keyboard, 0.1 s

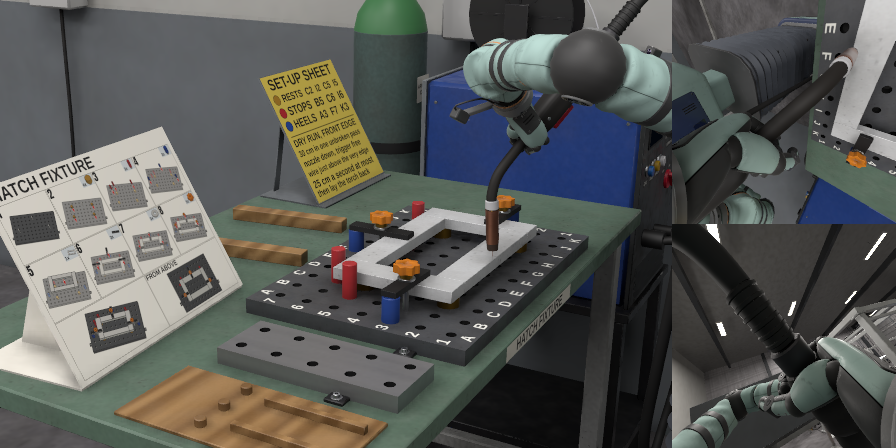R 414 241 1571, -1 -11 -99, -80 -59 7, 0, tips 15 17 106, 16 24 78, 4 24 73. L 309 400 1628, 4 46 89, -76 -57 32, 0, tips 22 -44 99, 16 -32 57, 5 -24 53. Base. Camera 623, 0 32 95, 100 0 0

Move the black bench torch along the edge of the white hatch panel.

R> d9 w14 L> d9 w14
